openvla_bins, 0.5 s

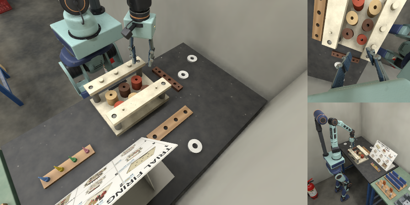R -48 -178 662, -2 55 83, -98 -19 10, 56. Base. Camera 628, 3 -54 -84

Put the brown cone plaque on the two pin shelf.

174 123 146 130 87 65 104 128 128 128
